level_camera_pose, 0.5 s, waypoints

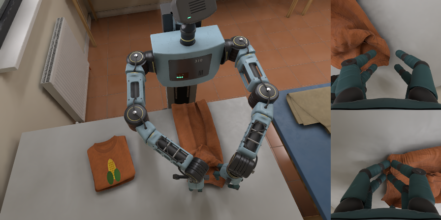R 73 928 190, 3 100 0, 3 0 100, 0, tips 19 2 130, 19 17 130, -19 10 132, -19 -6 132. L 205 896 203, -4 100 3, 83 5 -56, 40, tips 19 28 131, 19 -28 131, -19 -28 132, -19 28 131. Base. Camera 1753, -5 84 53, 100 6 0
R518732298503600500503500600000t500500500i500500500m500500500r500500500 L551724301496600503583505444040t500500500i500500500m500500500r500500500 B500500500

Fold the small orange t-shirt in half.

Rt500523483i500463477m500458467r500540466 L550729300497600503583504444040
